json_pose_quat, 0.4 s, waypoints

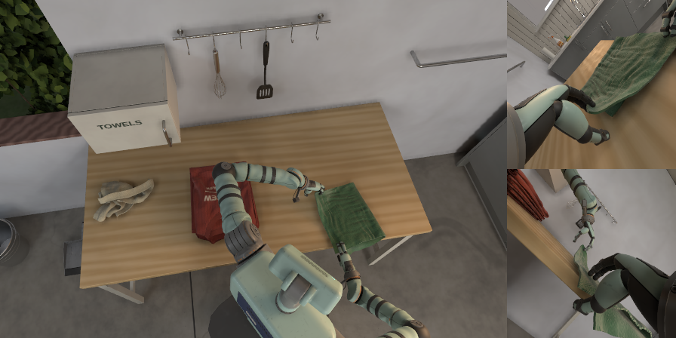R 409 36 802, 35 61 -71, 35 62 70, 49, tips 13 9 104, 17 70 105, 3 72 105. L 480 290 873, 7 -4 -100, -87 49 -9, 46, tips 13 -10 105, 18 -69 105, 3 -69 105. Base. Camera -133 -39 2335, 29 36 -89, 78 -62 0
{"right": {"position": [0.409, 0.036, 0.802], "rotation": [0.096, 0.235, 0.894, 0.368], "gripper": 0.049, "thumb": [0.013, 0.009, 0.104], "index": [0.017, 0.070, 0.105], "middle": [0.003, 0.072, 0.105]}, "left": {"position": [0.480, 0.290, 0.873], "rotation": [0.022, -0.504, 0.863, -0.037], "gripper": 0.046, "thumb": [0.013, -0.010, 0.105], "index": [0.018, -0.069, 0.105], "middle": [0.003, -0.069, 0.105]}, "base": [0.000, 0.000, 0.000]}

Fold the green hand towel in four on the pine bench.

{"right": {"rotation": [0.097, 0.241, 0.893, 0.368], "gripper": 0.041, "thumb": [0.013, 0.013, 0.105], "index": [0.017, 0.066, 0.106], "middle": [0.003, 0.066, 0.106]}, "left": {"position": [0.480, 0.290, 0.872], "rotation": [0.022, -0.502, 0.863, -0.038], "gripper": 0.045, "index": [0.017, -0.067, 0.105], "middle": [0.003, -0.068, 0.105]}}
